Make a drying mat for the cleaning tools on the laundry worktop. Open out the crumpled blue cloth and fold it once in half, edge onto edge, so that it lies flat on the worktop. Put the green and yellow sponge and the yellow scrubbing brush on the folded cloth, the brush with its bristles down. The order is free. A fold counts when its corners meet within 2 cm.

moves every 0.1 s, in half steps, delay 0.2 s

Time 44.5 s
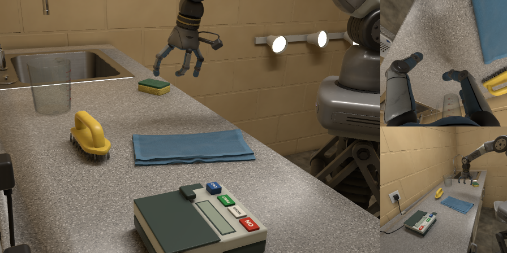C523 R492576520481597512414489450102t500442623i502500615m500558623r404500609e568495512

R478512599512482507500i490500491
R478510597514482507500i491500490
R480510597514482509500i491500490
R480510597514482509500i492500489
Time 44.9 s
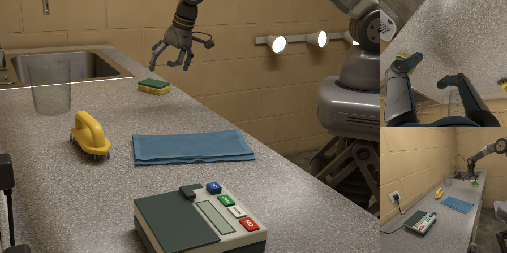C523 R486578540474595516422489439102t500442623i492500606m500558623r404500609e567498519

R480510597514482507500i494500491
R480512595514482507500i496500492
R482516593516482507500i498500494
R484520587516482507500i499500495
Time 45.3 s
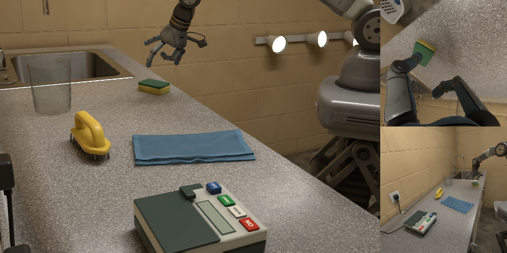C523 R480581565465591521434491426102t500442623i483500594m500558623r404500609e564505531

R489532567516484507500i500500495
R494546546516484505500i500500495
R499552526512488503500i500500495
R500548510508494504500i500500495
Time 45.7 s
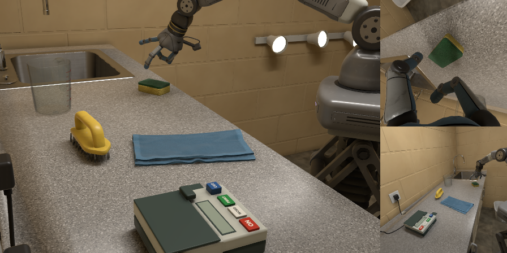C523 R476587580458587526443497418102t500442623i482500588m500558623r404500609e562513538

R504528502i500500495
Ri501500496
Ri501500496
hold
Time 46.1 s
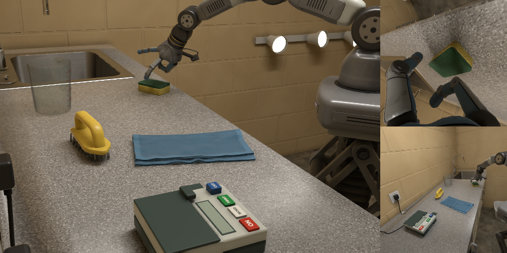C523 R475595584455585528447500415102t500442623i482500581m500558623r404500609e560519540

hold
hold
hold
R504498494
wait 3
